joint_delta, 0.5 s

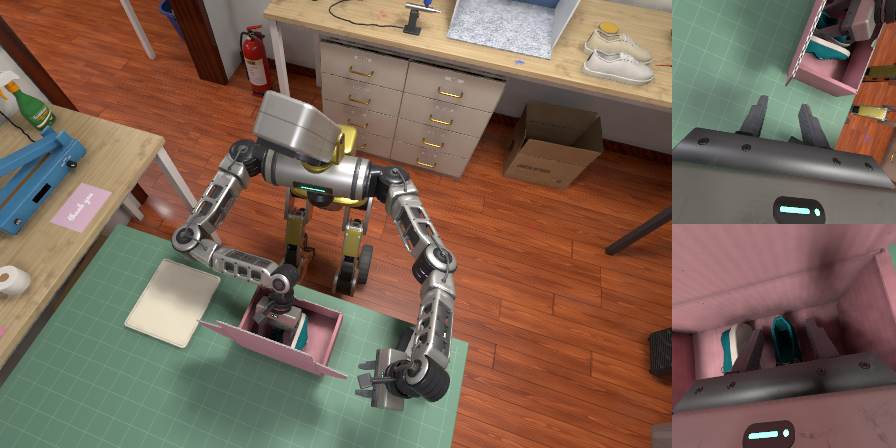R joints 85 15 -84 99 -133 94 86, 526 -16 864, 63 -7 -78, -11 -99 0, 58. L joints 104 30 -75 37 -70 105 -70, 583 238 1019, 3 -50 -87, -100 -6 0, 44. Torso joints 268. Base. Camera 684 198 1917, -46 -10 -88, -22 98 0

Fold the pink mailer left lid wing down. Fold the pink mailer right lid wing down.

R543500542521554550486500 L500500500501500500500500 B500500500
